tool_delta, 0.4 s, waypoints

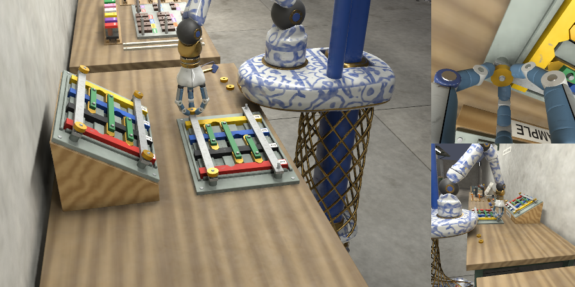R -74 730 1458, 1 100 0, 12 0 -99, 22, tips 0 -20 146, 15 10 146, -15 11 146. Base. Camera 784, 0 51 86, 100 0 0

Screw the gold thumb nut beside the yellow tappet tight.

R500500500500500597485t500520491i477485485m522485485 B500500500
